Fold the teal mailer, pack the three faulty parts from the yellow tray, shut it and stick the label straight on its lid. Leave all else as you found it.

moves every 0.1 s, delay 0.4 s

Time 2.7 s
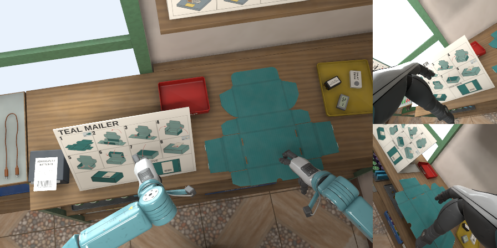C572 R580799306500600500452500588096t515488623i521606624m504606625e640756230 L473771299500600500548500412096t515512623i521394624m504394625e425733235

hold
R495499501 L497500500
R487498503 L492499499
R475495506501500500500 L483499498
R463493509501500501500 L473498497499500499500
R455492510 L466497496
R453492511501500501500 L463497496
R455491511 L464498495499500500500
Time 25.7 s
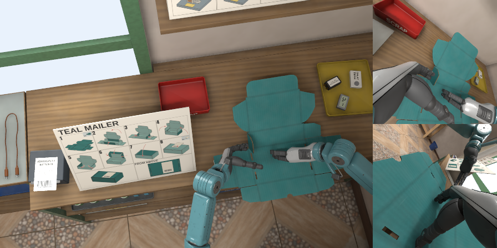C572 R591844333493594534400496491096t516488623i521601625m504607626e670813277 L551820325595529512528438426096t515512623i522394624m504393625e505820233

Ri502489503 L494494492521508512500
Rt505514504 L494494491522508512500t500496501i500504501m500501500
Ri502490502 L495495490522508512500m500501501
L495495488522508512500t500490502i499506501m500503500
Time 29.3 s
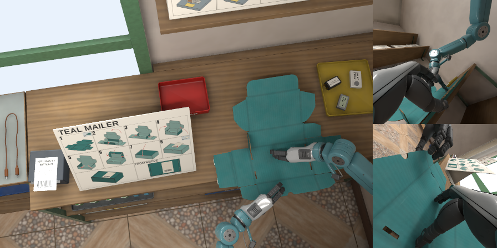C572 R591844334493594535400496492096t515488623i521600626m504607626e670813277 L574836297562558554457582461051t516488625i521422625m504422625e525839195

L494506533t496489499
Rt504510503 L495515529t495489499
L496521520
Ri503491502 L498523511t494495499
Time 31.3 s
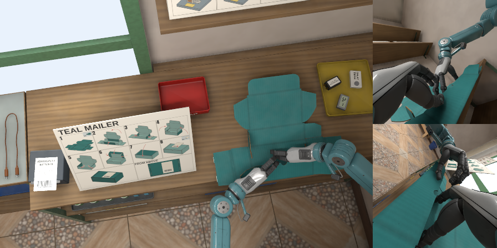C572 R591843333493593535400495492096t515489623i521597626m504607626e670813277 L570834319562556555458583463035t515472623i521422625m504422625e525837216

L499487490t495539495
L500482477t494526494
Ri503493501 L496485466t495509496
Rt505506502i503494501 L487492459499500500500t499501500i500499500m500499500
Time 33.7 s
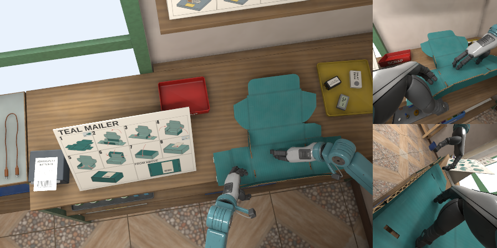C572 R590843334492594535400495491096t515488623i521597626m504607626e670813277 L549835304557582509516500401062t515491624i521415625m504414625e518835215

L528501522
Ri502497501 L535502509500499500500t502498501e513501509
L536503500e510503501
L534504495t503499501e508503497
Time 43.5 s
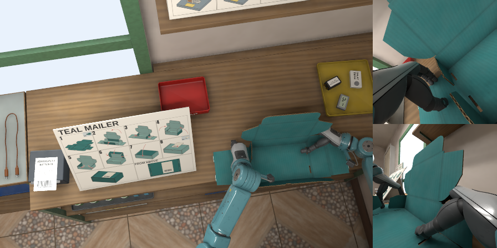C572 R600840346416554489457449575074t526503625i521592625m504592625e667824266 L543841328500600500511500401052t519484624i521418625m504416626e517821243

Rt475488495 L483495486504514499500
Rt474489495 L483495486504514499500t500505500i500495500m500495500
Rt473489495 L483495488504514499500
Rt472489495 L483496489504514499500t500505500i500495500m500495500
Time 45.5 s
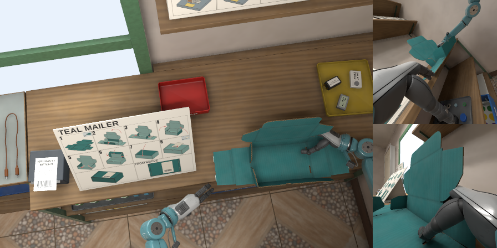C572 R600839344416553487457450575073t521504623i521592625m504592625e667825266 L509853293539586532433550445096t515512623i521395624m504394626e492820200

Rt476489495 L505497505m500498499
Rt478488495 L507488507m500496499
Rt479488495 L510477511m500493498
Rt480487495 L514469514m500489498
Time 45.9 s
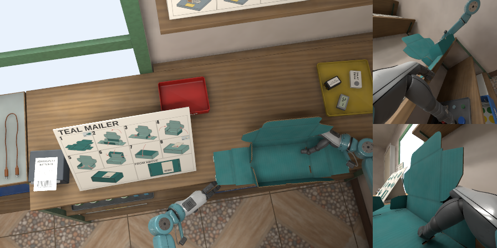C572 R600839345417554487457450575072t521505623i521592625m504592625e667825266 L515856297539587532433550445096t515512623i522394624m504397626e495823203

Rt482487496 L518467516i499496499m499485498
Rt485486496 L523471514498500501500m500487498
Rt487486496 L525473513498498502500i500497499m500491498
Rt488485496 L525474513498497502500i500498499
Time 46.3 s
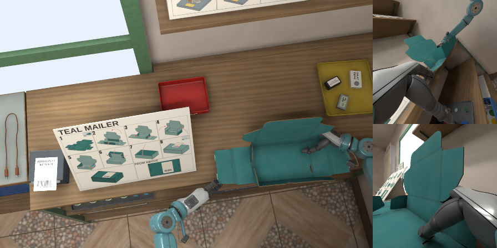C572 R601839345417554488457450575072t520505623i521592625m504592625e668824266 L517850299539587532434550445096t515512623i522398625m505403626e494822204

Rt489485497 L525477511498493500500m501502500
Rt488486497 L526485507498483497500m500506501
Rt488487497 L528492503499475495500t500499501i501498500m500507502e512514483
Rt488486497 L529495502500470493500t500499500e527526483
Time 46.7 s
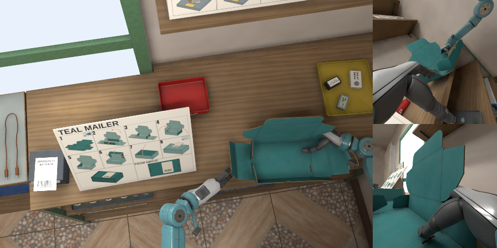C572 R601840345417554488456450575072t522505623i521592625m504592625e668824266 L527837304537588531434548443096t515512623i521395624m504388624e492819208

Rt488486497 L530495504500468492500i501500500e546537490
Rt487485497 L530494506500468492500m500501500e567543499
Rt488486497 L529494508499468492500m500501500e582540506
R499513496505499499500 L528495509499468492500e584529511
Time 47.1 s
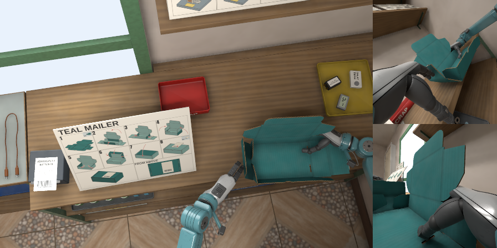C572 R601840345417555488456450574072t523505622i521592625m504592625e668824266 L536831307532588536449548428096t515512623i520395624m504392625e494821206

R498515495507499499500t489486498 L526496509499472494500t500501500i501498499m500499500e565515512
R498516495507499499500t487485498 L522498507499481497500e537505512
R497516495506499498500 L516500505499490499500i501499500e517501509
R496516495505499498500t486484498 L508502504499496500500i501502501e506500505
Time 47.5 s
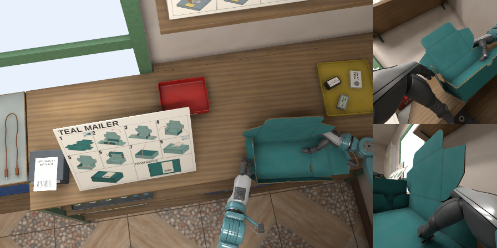C572 R601840345417555488456449574072t523505622i521592625m504592625e668824266 L549828310520584550498551414096t515511623i521395624m504395625e519837205

Li501504501
Li501505501
R496516496t485484498 Li500505501
Rt484483497 Li500506502
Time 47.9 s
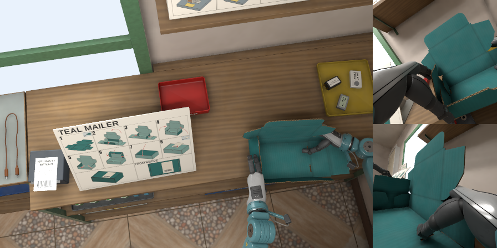C572 R601840345417556491455444570070t526507622i521592625m504592625e667824266 L557826312512584553522550416096t515512623i521393624m504394625e538841209

Li500507502
Rt488483498 L499502501i500507502
hold
Rt484484498 Li500504501
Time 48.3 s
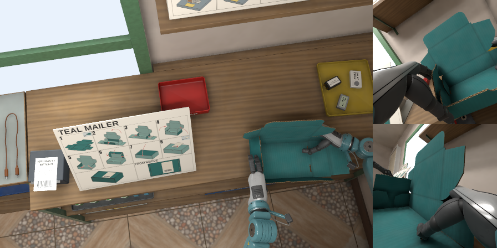C572 R602840345418556491454444569069t527508622i521592625m504592625e667824266 L557827312511584553522550416096t515512623i521398624m504394625e538841210

Rt486484498
Rt485484498
Rt485484499
Rt484484499 L500501503499501500500
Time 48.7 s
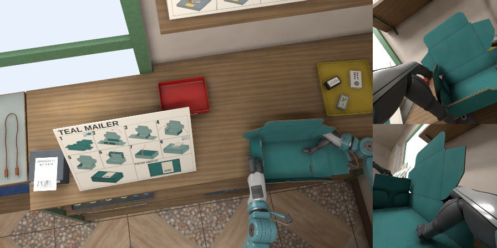C572 R601840345418556491454444569070t527507621i521592625m504592625e667824266 L557827312511584553522550416096t515512623i521403626m504394625e538841209

L500501505499502500500t500499501i500503501m500501500e489498507
Rt483484498 L500500509499504500500e482496512
L500500512498506500500i500499500e480494516
Rt482484498 L501499514497506500500t500499501i500494499m500501500e483493517
L501499514497506500500i500492498
Rt481484498 L503500512497510500500i501492498
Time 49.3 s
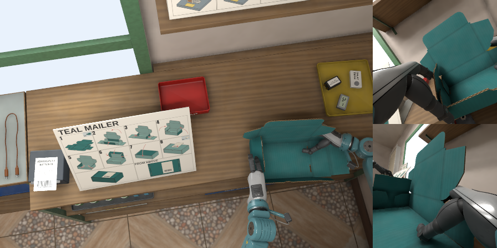C572 R601840345418556491454444569070t526507621i521592625m504592625e667824266 L557827313512584552520549415096t515512623i521405627m504394625e536840211

Rt481484498 L504502510496514502500t500497501i501495498
Rt480484498 L506504508493517503500i501495498
Rt480484498 L508506507491519505500t500497501
Rt479485498 L509508506487517506500t500497501
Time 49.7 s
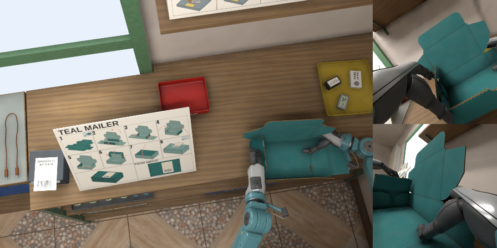C572 R601840345418556491454444569070t526507621i521592625m504592625e667824266 L558826318517586548512546412096t515512623i520400626m504395625e529838218

L508511506484513508500t500496501i502497499m500501500
Rt478485497 L507513506482509511500m500502500
L505514506482504513500i501498500
Rt477485497 L503514504483500512500t499494502i500499500
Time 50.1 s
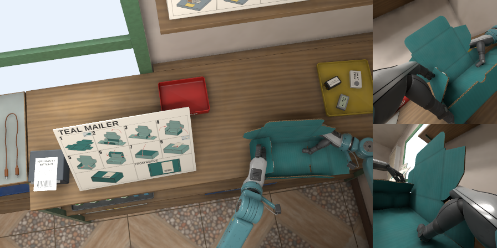C572 R601840345417556491455444569070t525507622i521592625m504592625e667824266 L561828320521592534487537408096t516511623i520398625m504395625e520832226

Rt477485497 L501512503486497510500t500488503i499504501m500504501
Rt476485497 L499508502492497507500t500484503i499508502m500505501
Rt476485497
Rt475485497 Li500504501
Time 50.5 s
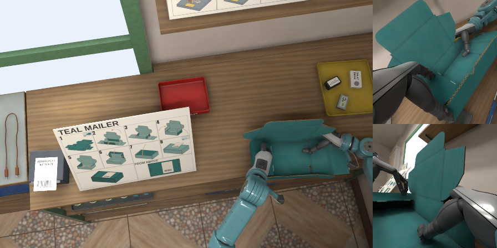C572 R601840345417556491455444570070t525507622i521592625m504592625e667824266 L563832321508599509474510404096t516509624i521397625m504396625e519825239

L499504503499499500500t500492501i500501500
Rt475485496 Lt500495501i500499500
Rt474485496 Lt500496501i500497500m499504501
Lt500497500
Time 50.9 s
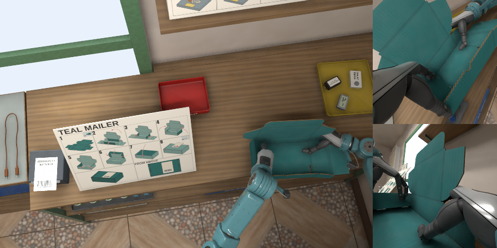C572 R601840345417556491455444570070t524507622i521592625m504592625e667824266 L563834320500600500476500403087t515501626i520405627m505395625e522821245

L497504502499500500500t500498500i500498499m499503500
Rt474486496 L496505502498501500500t500503499i500495498m499501500
L494505501498504500500t500508498i501491497m499499500
L491505501498508501500i501492498m499501501
Rt473486495 L489505503498514501500t500506499i501493498m499499501
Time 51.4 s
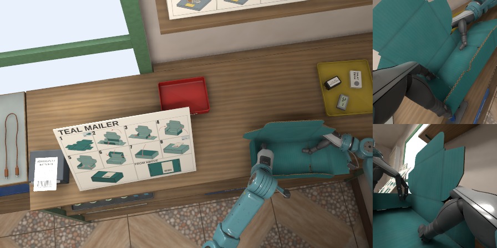C572 R601840345417555490455444570070t523507622i521592625m504592625e667824266 L563834320500600499476499403088t515503626i521404627m505396625e522821245

L488504505499519500500t500500501i500498499m499503500
L489503507500519499500m498504500
Rt473486496 L491503508501517499500t500495501i500499500m498502500
L493503509502515501500i500500499m499506500
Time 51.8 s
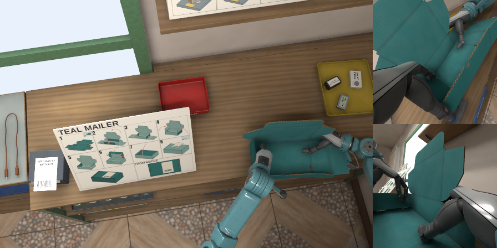C572 R601840345417555490455445570070t523507622i521592625m504592625e667824266 L562835320499600498469498405096t515508624i521400626m505395625e520821245

Rt472486496 L494503508504514502500t500493502m499503501
L495504508507515502500
Rt472486495 L495505508510516503500
L496506508512516504500
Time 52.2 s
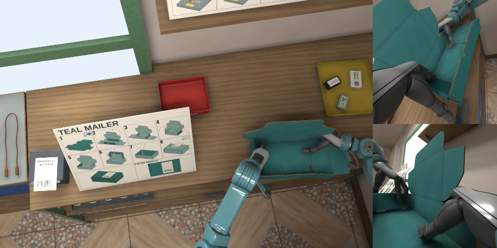C572 R601840345417555490455445570070t523507622i521592625m504592625e667824266 L558835322499600498445498417095t515508624i521402626m505397625e516818246

L497506508514516505500i500496499
Rt472486495 L498506507514516505500
L499505507514515504500t500499500
L499504507513514504500
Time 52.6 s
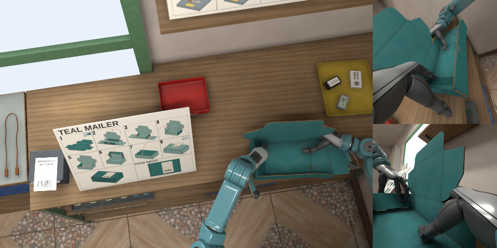C572 R601840345417555490455445570070t522507622i521592625m504592625e667824266 L556836324497600509427504432085t515501626i521405627m505398626e513816246

L499504507512513505500
L500505506510511505500i500499500
L500505506509510504500
L500504506507509504500
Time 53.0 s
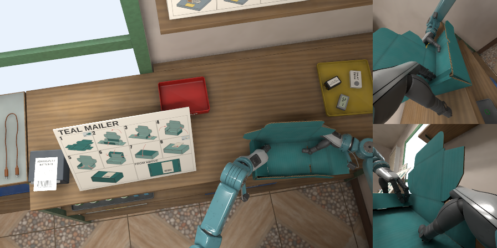C572 R601840344417555490455445570070t522507622i521592625m504592625e667824266 L556837328495595531413511452085t515501626i521403627m504399626e510817242

L501504506507507505500
Rt471487495 L501504505506505505500m500501500
L501504504505505505500
L501503504504504505500
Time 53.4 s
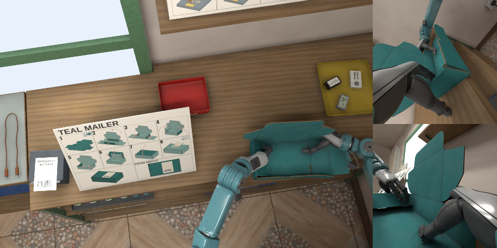C572 R601840344417555490455445570070t522507622i521592625m504592625e667824266 L556838330495589545406511468085t516500626i521402626m504399626e509818241

L502504505504504504500
L502504505504504504500
L502505504504504505500
L501505504504503505500
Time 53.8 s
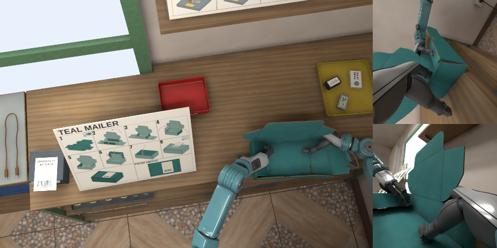C572 R601840344417555490455445570070t522507622i521592625m504592625e667824266 L556838332494583555402507480085t516500626i521400626m504400626e508817240

L501505504503502504500
L501505503502502504500
L501506503502501504500
L501506504502501503500t500498500i500502501
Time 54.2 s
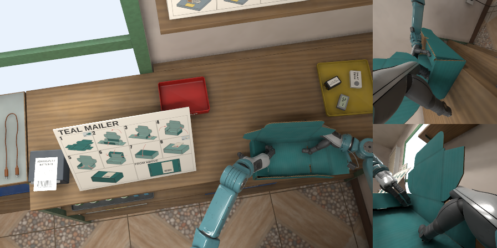C572 R601840344417555490455445570070t522507622i521592625m504592625e667824266 L557839333493579561401502486085t516500626i521400626m504400626e508817241

L501506504501501503500t500497501i500503501m500501500
L500506503501500502500t500496501i500504501
L500505503t500496501i500503501m500502500
L499504502501500497500t500495500i500504501
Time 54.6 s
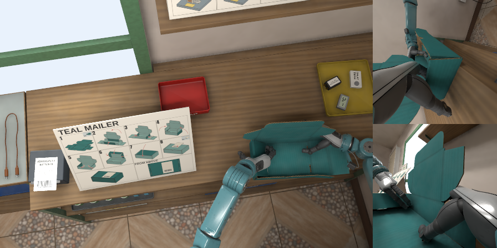C572 R601840344417555490455445570070t522507622i521592625m504592625e667824266 L558840334490576564401496488085t516500626i521400626m504400626e509818241

L498502502501500494500
Rt470487494 L496502502500500492500m500501500
L496501503500500491500t500498500i500504501m500502500
L496500502500500491500t500496500i500505501
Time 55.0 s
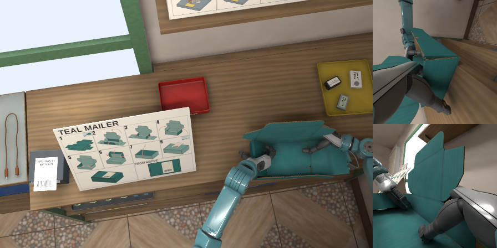C572 R601840344417555490455445570070t522507622i521592625m504592625e667824266 L558842334488574566401494489080t516497627i520403627m504401626e509818241

L497500502500500492500t500495500i500506501m500503500
Rt471487495 Lt500495500i500506501
Lt500496500i500506500m500503500
Rt472487495 Lt500502499i500502499m500500499
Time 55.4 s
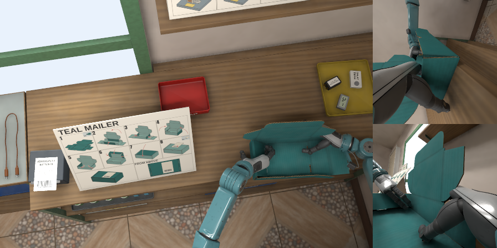C572 R601840344417555490455445570070t522507622i521592625m504592625e667824266 L558842334496575567401505489075t516493627i521404627m504403626e509819239

R499502502500500500500 Lt500509499i500497499m500498500
Lt499508499i500498499m500499500
Lt500504499i500500499
Rt480490495 Lm500501500
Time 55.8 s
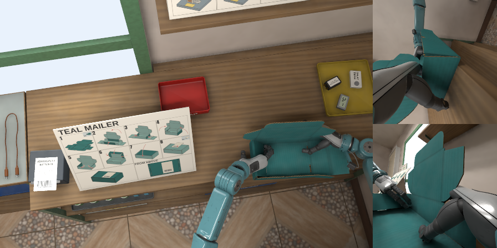C572 R601840344417555490455445570070t521507622i521592625m504592625e667824266 L558841334501574567401512489067t516488627i521408628m504405626e508820237

Rt480491495
Rt482491495 Lt500499500i500503501m500502500
Rt482491495 L500501501500500498500t500498500i500504501m500503500
Rt485490496 L499500501501500493500
